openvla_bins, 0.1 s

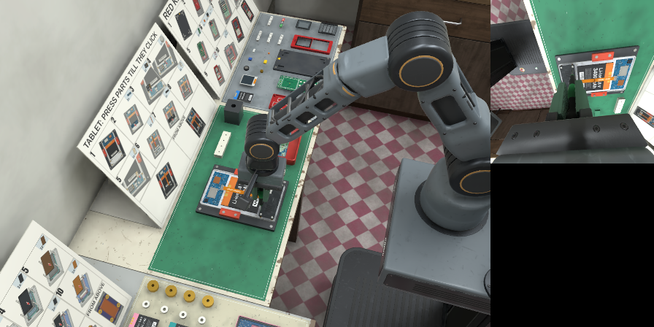R 37 62 1204, 1 60 80, -98 -17 14, 13. Base. Camera 1121, -1 -60 -80

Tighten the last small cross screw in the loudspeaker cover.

128 128 128 128 128 128 19 128 128 128
